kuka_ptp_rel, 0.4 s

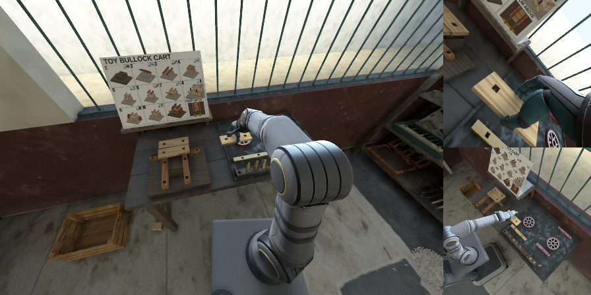R joints -31 10 -27 112 19 24 -21, 518 75 940, 1 -1 -100, 98 22 0, 47, tips 13 8 105, 18 68 105, 3 68 105. Torso joints 480. Base. Camera 17 157 1448, 65 -2 -76, -3 -100 0

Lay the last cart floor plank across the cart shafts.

PTP_REL {A1 -17.94, A2 0.07, A3 -2.75, A4 0.63, A5 -22.38, A6 -0.15, A7 32.97}
GRIP(32.2)
